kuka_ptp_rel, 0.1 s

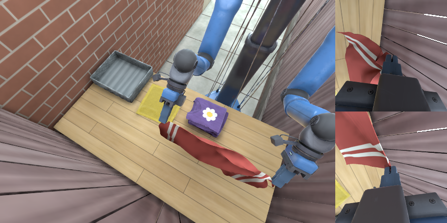R joints 1 25 115 1 -94 -91, 656 -220 427, 72 1 -69, 69 1 72, 2. L joints 0 24 113 0 -93 90, 653 216 404, 70 0 -72, 72 0 70, 2. Torso joints 807. Base. Camera 829 -82 977, -34 -23 -91, -50 86 -3

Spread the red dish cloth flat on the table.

R: PTP_REL {A1 0.03, A2 -0.29, A3 0.90, A4 0.03, A5 -0.43, A6 0.00}
R: GRIP(5.3)
L: PTP_REL {A1 -0.02, A2 -0.31, A3 0.91, A4 -0.02, A5 -0.42, A6 0.00}
L: GRIP(3.5)
SET_base({forward 1.0, left 0.0, turn_left 0.00})
